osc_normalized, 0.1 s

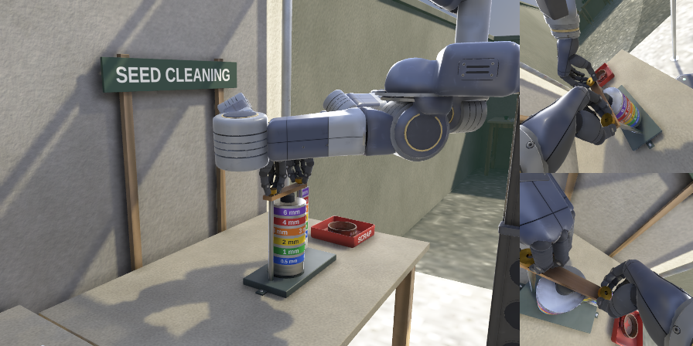R 463 -75 276, 0 0 -100, 99 -12 0, 20, tips 16 30 124, 21 65 125, 4 66 126, -13 60 122, -28 61 109. L 462 73 275, 0 0 -100, 12 99 0, 20, tips 17 -30 124, 21 -65 125, 4 -66 126, -13 -60 122, -28 -62 109. Base. Camera -138 1008 561, 55 -81 -21, -83 -56 0

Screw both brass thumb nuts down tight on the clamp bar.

[0.000, 0.000, 0.000, 0.000, 0.002, -0.290, 0.89, 0.000, 0.000, 0.000, 0.000, 0.000, 0.000, 0.000, 0.000, 0.000, 0.000, 0.000, 0.000, 0.000, 0.000, 0.000, 0.002, 0.005, 0.000, 0.009, -0.004, -0.301, 0.90, 0.000, 0.000, 0.000, 0.000, 0.000, 0.000, 0.000, 0.000, 0.000, 0.000, 0.000, 0.000, 0.000, 0.000, 0.000, 0.000, 0.000, 0.000]
